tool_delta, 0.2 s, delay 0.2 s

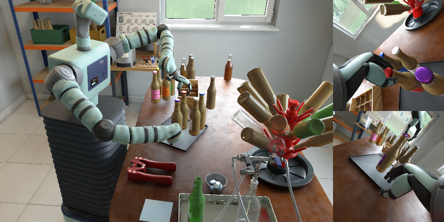R 31 802 1126, -11 95 29, 35 -24 90, 30, tips 12 18 104, 20 61 105, 5 61 106. L 96 664 1370, 0 100 0, -99 0 -13, 21, tips 13 -21 104, 20 -54 105, 5 -55 106. Base. Camera 899, 0 49 87, 100 0 0

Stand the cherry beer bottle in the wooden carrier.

R501500500500500500501t500501500i500499500m500499500 L475491487501500493484t502478493i499509497m500512494 B500500500
